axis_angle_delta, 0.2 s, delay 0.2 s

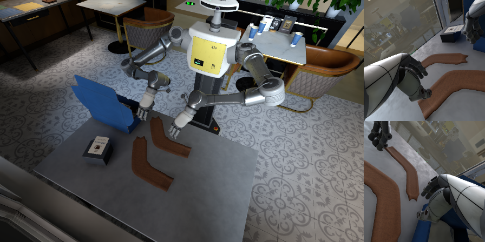R 595 -177 152, 1 -13 -99, 100 2 0, 45, tips 14 20 134, 25 81 135, 6 81 136, -11 82 131. L 624 32 152, 3 -11 -99, -97 23 -5, 40, tips 14 -23 134, 24 -79 135, 7 -79 135, -11 -79 132. Base. Camera 1178 273 947, -61 -23 -76, -42 90 6

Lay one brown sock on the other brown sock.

right position: 4.3 1.3 -2.2; rotation: -0.56 -0.31 -0.77 3.0; gripper: 4.6; thumb: 0.0 -0.1 0.0; index: 0.0 0.0 0.0; middle: 0.0 0.0 0.0; ring: 0.0 0.0 0.0
left position: 8.4 3.2 -2.1; rotation: 0.06 0.35 0.93 3.9; gripper: 3.9; thumb: 0.0 0.0 0.0; index: 0.0 0.0 0.0; middle: 0.0 0.0 0.0; ring: 0.0 0.0 0.0
base: 0.0 0.0 0.0
